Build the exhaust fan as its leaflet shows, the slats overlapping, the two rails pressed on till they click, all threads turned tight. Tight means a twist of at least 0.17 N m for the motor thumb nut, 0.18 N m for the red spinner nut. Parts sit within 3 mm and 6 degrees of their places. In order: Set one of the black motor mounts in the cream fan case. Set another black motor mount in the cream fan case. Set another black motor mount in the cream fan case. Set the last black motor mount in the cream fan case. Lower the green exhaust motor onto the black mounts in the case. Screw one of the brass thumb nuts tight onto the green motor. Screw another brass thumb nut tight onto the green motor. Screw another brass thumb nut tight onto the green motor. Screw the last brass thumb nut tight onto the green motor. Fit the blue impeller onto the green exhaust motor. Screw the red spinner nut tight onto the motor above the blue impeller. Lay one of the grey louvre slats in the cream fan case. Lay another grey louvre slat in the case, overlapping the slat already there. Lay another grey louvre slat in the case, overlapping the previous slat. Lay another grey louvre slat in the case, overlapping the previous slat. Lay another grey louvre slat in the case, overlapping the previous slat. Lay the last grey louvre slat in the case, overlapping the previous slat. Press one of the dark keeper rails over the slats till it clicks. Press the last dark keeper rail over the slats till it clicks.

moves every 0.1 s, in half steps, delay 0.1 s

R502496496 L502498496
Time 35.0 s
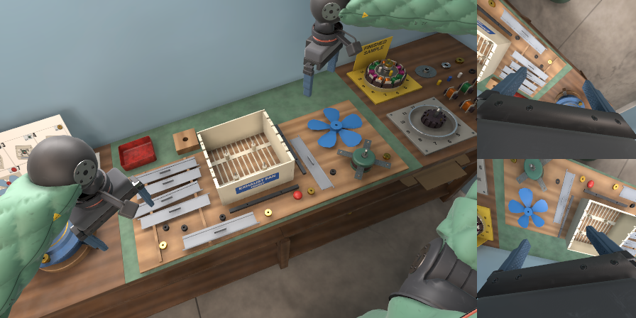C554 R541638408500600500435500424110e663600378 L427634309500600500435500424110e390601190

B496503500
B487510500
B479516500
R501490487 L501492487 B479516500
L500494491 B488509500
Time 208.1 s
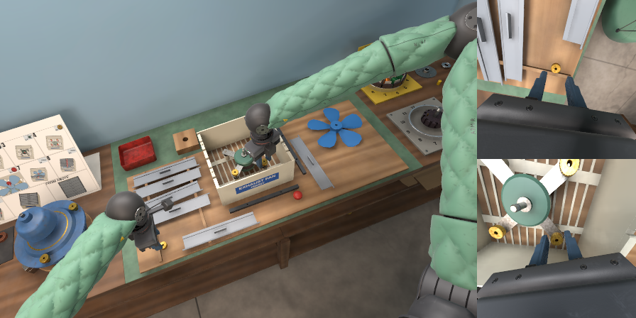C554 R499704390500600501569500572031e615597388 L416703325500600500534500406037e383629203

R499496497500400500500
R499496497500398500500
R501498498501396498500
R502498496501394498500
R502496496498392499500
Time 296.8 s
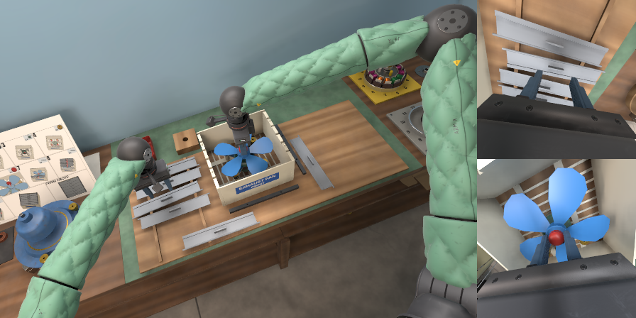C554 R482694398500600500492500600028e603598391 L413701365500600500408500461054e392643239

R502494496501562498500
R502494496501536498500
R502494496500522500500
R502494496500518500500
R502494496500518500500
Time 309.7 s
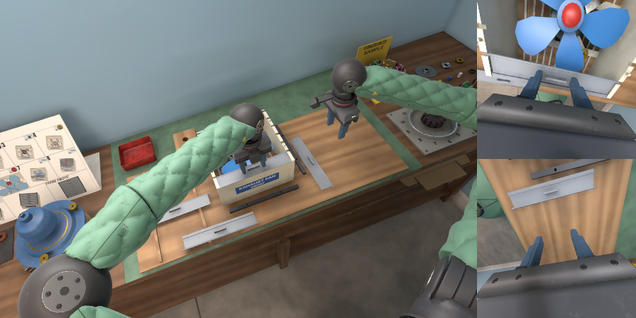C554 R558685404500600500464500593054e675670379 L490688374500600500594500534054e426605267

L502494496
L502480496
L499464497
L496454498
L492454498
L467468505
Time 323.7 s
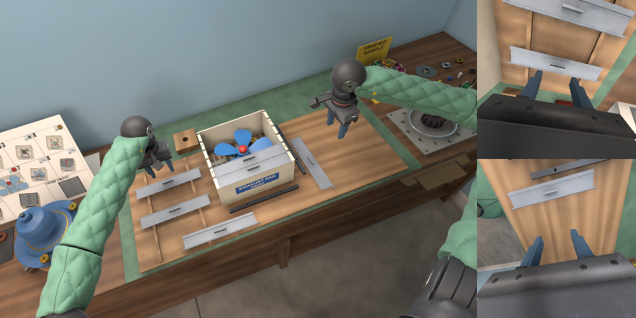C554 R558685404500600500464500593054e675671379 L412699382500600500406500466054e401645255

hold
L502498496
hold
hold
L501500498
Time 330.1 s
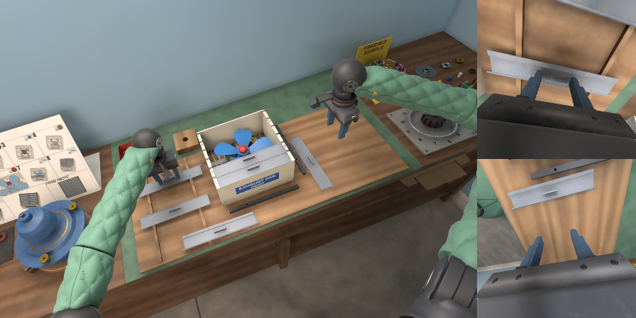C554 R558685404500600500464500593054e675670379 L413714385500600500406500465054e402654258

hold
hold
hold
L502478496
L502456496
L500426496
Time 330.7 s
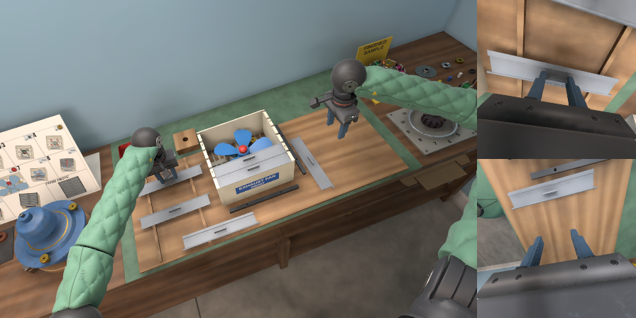C554 R558685404500600500464500593054e675670379 L413712385500600500406500465039e402653258

L500402496
L499382497
L503380497e522444514
L516394499
L532410502
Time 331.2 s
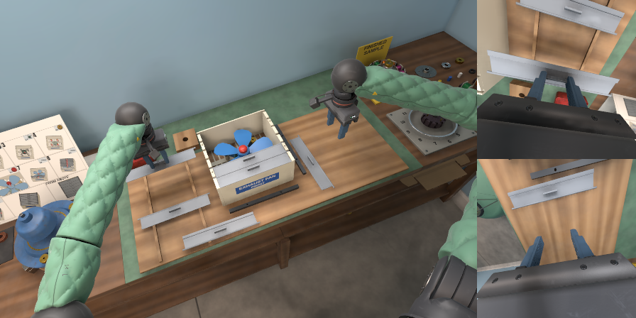C554 R558685404500600500464500593054e675671379 L414685385500600500406500465039e403640258

L566448506
L595474509
L614492511
L620496511
L623498510
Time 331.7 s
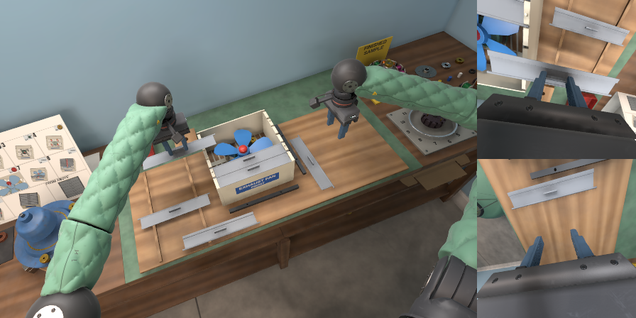C554 R558685404500600500464500593054e675670379 L436675387500600500406500465039e409633262

L617496510
L620496511e547494550
L620496511501502498500
L617496510
L606498509
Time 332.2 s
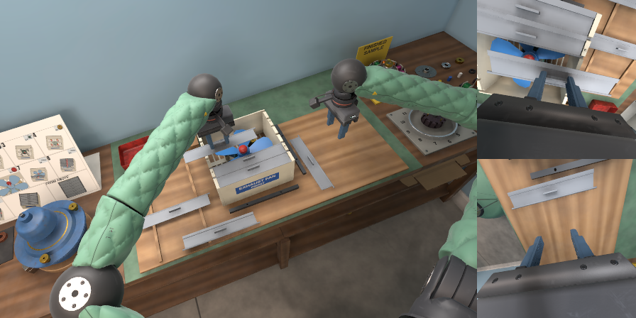C554 R558685404500600500464500593054e675670379 L468675391500600500406500466039e418630272

L581504506
L549510503
L522516499
L508520497
L502520496
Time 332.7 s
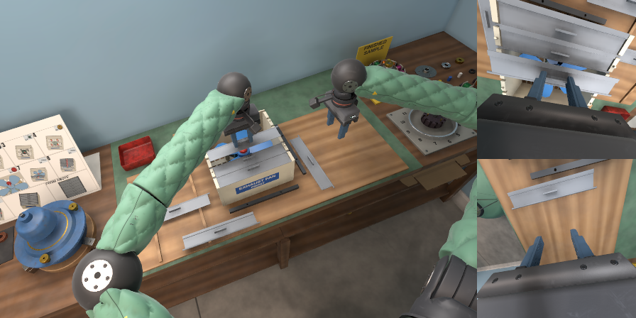C554 R558685404500600500464500593054e675669379 L484679392500600500406500466039e425631279

L501516498
L501510498
L502506496
hold
L499498497
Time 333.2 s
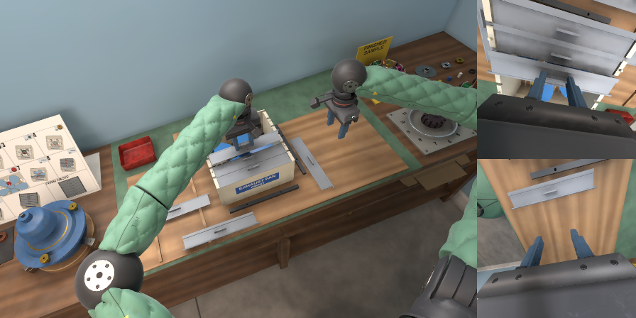C554 R558685404500600500464500593054e675670379 L484683392500600500406500466039e425633280

L499498497
hold
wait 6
L499500497502500501500
L498504499
L501506498
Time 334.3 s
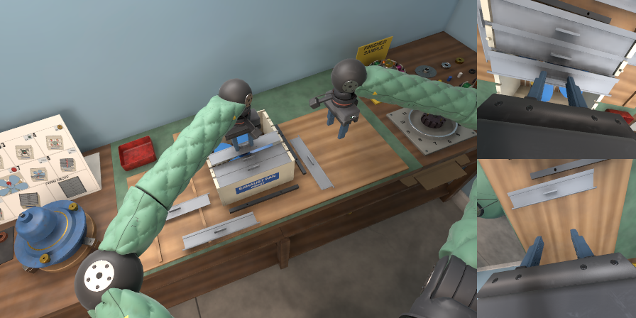C554 R558685404500600500464500593054e675670379 L484683392500600501406500466039e425633280

L501506498
L501506498
L499508497
L500508496
L500506496
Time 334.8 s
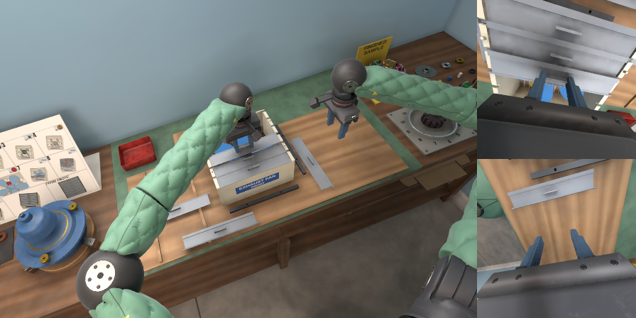C554 R558685404500600500464500593054e675670379 L484686393500600501406500466039e424635280

L501506498
L501508498
L501510498
L499496497
L500494496
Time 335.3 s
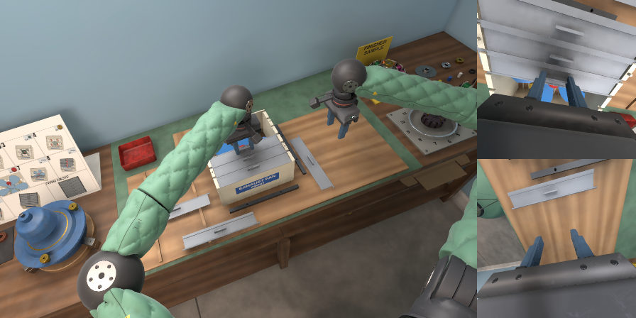C554 R558685404500600500464500593054e675670379 L484689393500600501406500466039e424636280

hold
hold
hold
hold
L502496496500500500515
hold
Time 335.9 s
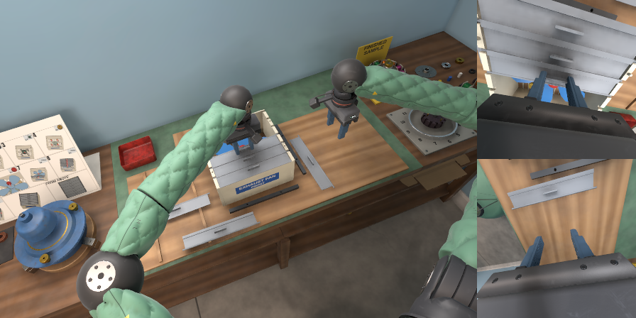C554 R558685404500600500464500593054e675670379 L484688393500600501406500466039e424636280

hold
hold
hold
L499486497
L499468497
L498454495
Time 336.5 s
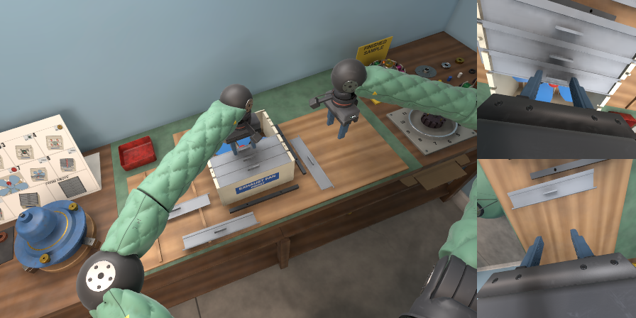C554 R558685404500600500464500593054e675670379 L484687393500600501406500466054e424636280

L496452494
L477460483
L451476467
L424490450
L406498437
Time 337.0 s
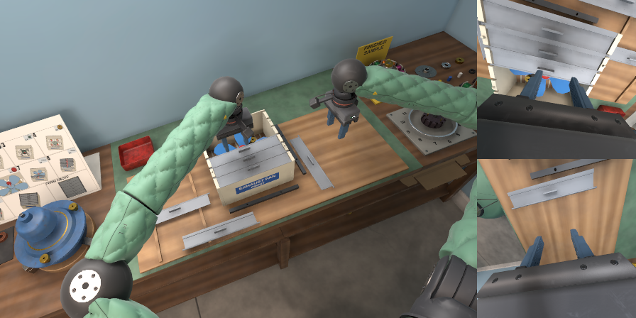C554 R558685404500600500464500593054e675670379 L476678388500600501406500466054e421631275

L397504433
L395506432e442514434
L398508434e448510432
L400510434
L398520434
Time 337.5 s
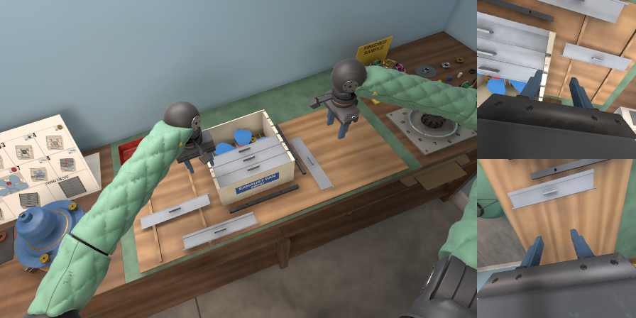C554 R558685404500600500464500593054e675670379 L449680371500600501406500466054e403633255

L398530434
L409544439
L419560445
L446566464
L473560481
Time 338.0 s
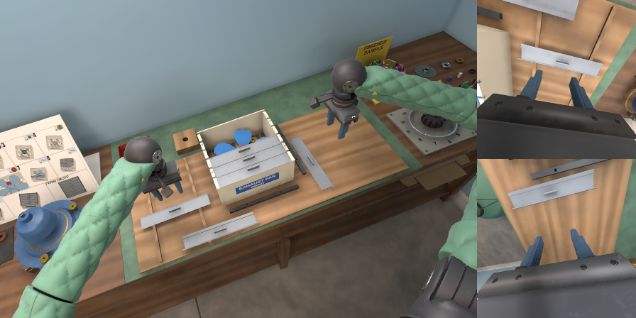C554 R558685404500600500464500593054e675670379 L424693356500600501406501466054e390641234

L493542492
L499518497
L499502497
hold
L500498496
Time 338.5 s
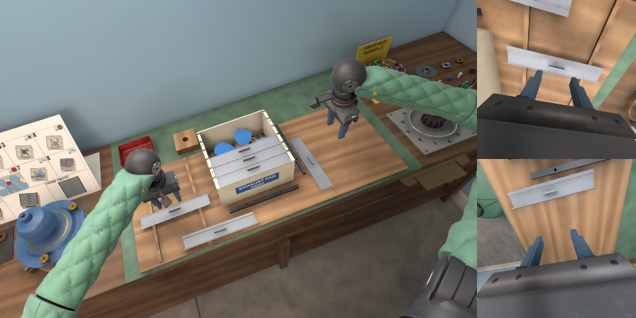C554 R558685404500600500464500593054e675671379 L422700354500600501406500466054e388646232

Le505500513
hold
hold
L501498498
L501510498
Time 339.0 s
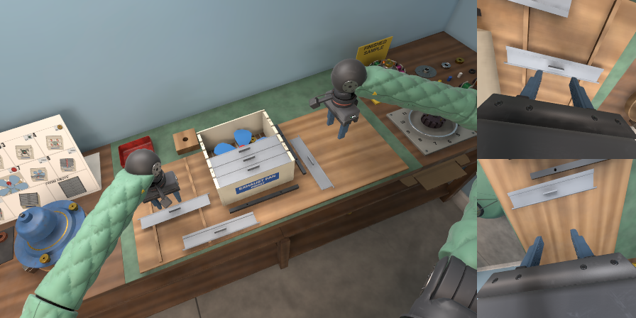C554 R558685404500600500464500593054e675671379 L422701354500600501406500466054e388646231

L501526498
L499544497
L499550497
L502544496
L502530496
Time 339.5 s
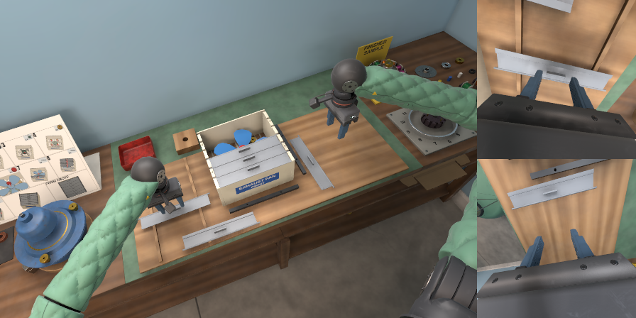C554 R558685404500600500464500593054e675670379 L422711354500600501406500466054e388650232

L501514498
L501502498
hold
L499498497500500500476
hold
hold
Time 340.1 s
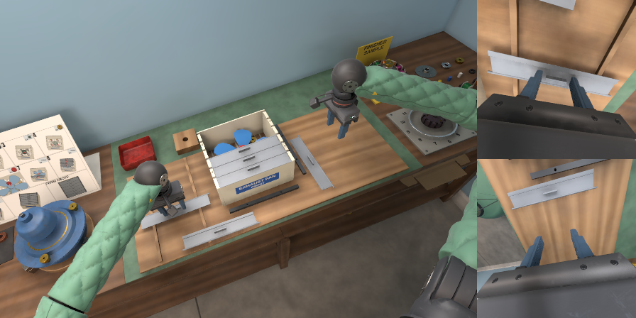C554 R558685404500600500464500593054e675671379 L422714354500600501406500466054e387653232

hold
L502496496
hold
hold
hold
L501480498
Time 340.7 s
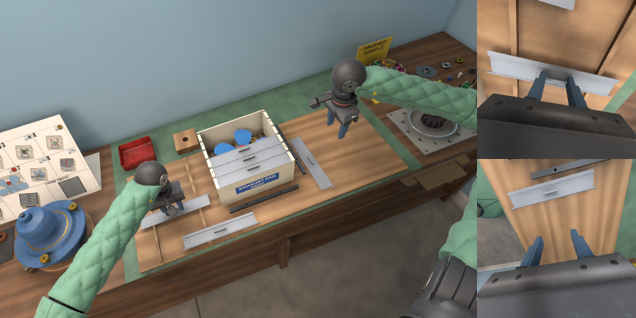C554 R558685404500600500464500593054e675671379 L422714354500600501406500466039e387653232

L501458498
L501428498
L499404497e510454511
L503386499
L509382504
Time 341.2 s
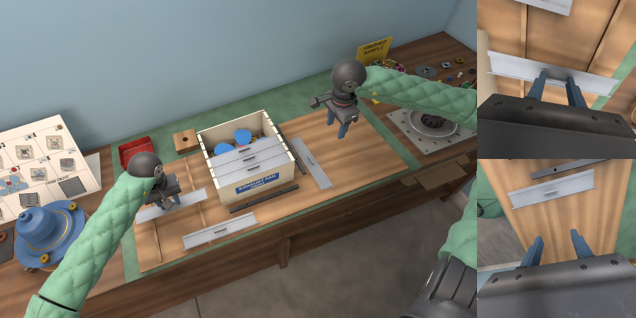C554 R558685404500600500464500593054e675671379 L422701354500600501406500466039e388646232

L528392520
L549414538
L572444555
L584472565e552482592
L588490571e556492594
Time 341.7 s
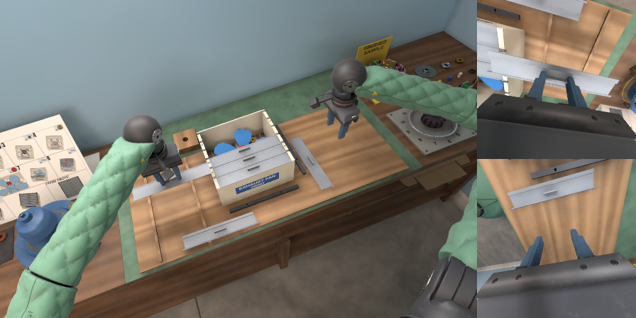C554 R558685404500600500464500593054e675671379 L432676363500600500406500466039e395633242

L590494572e561498596
L595498572e566504596
L595498572e572504597
L595496572e577504595
L589496570e581506592
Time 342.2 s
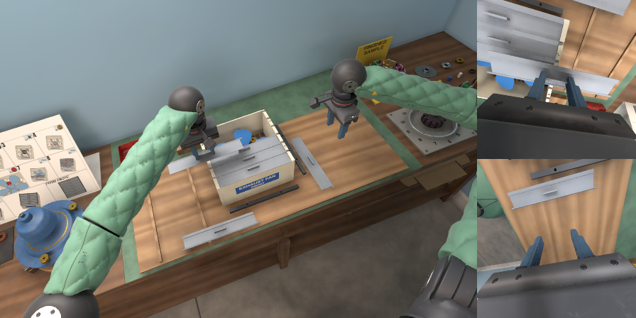C554 R558685404500600500464500593054e675670379 L457675383500600500406500466039e411631265

L586498566e582508586
L580500561
L557504544
L535510525
L516516509500500500500
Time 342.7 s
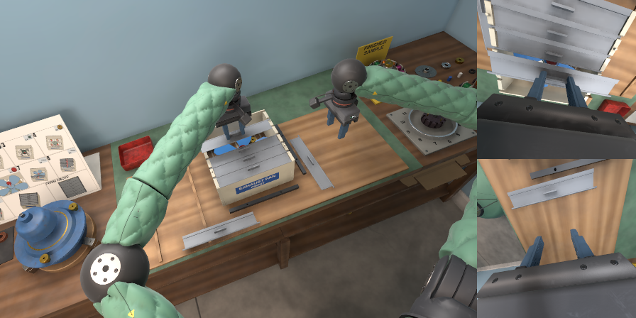C554 R559685404500600500464500593054e675670379 L479676400500600500406500466039e429631283

L503518499
L499518497
L501516498
L501510498
L502504496
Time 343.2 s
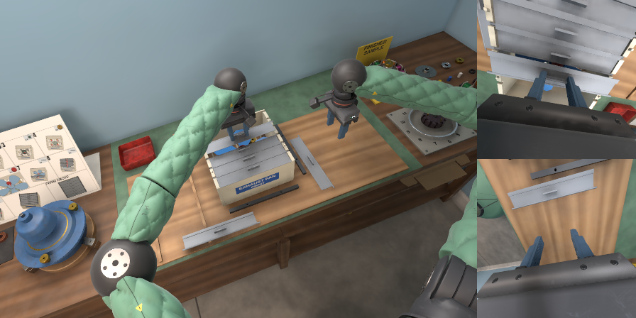C554 R558685404500600500464500593054e675670379 L481682402500600500406500466039e431634285

L500500496
hold
hold
L501498498
hold
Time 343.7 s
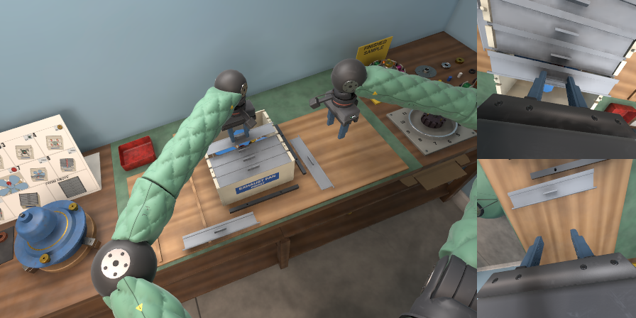C554 R558685404500600500464500593054e675670379 L481683402500600500406500466039e430634285

hold
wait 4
L500500496
L500502496
L500506496
L501508498
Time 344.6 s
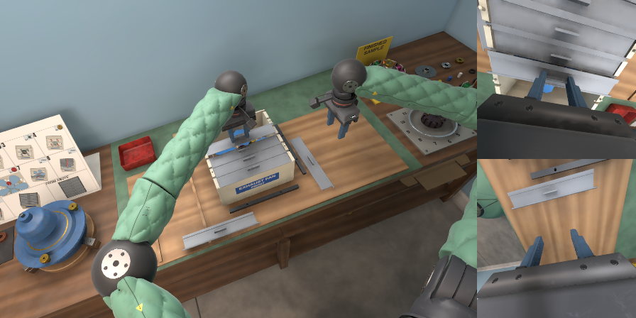C554 R558685404500600500464500593054e675670379 L480684402500600500406500466039e430635285

L501508498
L502506496
L500506496
L500508496
L499508497
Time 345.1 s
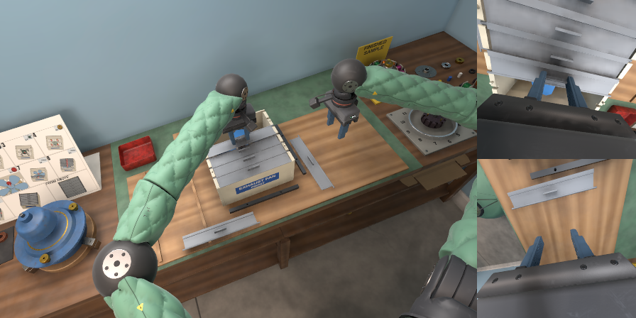C554 R558685404500600500464500593054e675670379 L481686402500600500406500466039e430636285

L501508498
L502510496
L500506496
L500496496
hold
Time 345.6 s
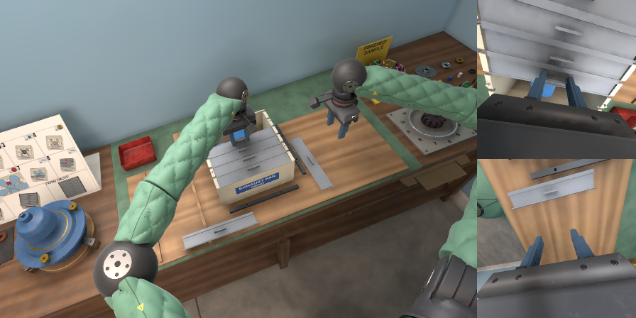C554 R558685404500600500464500593054e675670379 L480689402500600500406500466039e430637285

hold
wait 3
L502496496500500500515
hold
hold
hold
